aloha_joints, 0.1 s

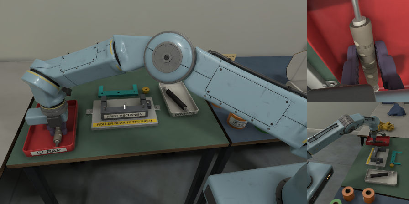R joints -50 72 30 49 -53 78 -130, 405 604 17, -1 -1 -100, -4 100 -1, 23. Torso joints 505. Camera -63 432 510, 75 -18 -64, -18 -98 7
[-0.866, 1.252, 0.524, 0.849, -0.930, 1.366, -2.276, 0.32, 0.505]

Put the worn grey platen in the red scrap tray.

[-0.862, 1.246, 0.524, 0.863, -0.930, 1.359, -2.269, 0.42, 0.504]
